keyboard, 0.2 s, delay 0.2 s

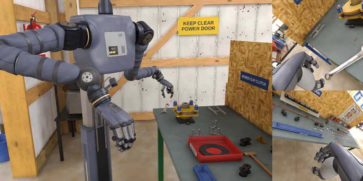R -52 331 666, -1 100 0, 86 1 -51, 17, tips 15 31 125, 21 63 126, 4 63 125, -12 63 122, -28 65 110. L 227 483 1743, 0 100 0, -96 0 29, 21, tips 15 -21 124, 15 -72 125, 6 -43 74, -10 -40 66, -21 -39 60. Base. Camera 553, -1 24 97, 100 3 0

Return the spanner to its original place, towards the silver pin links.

R> x1 L> f25
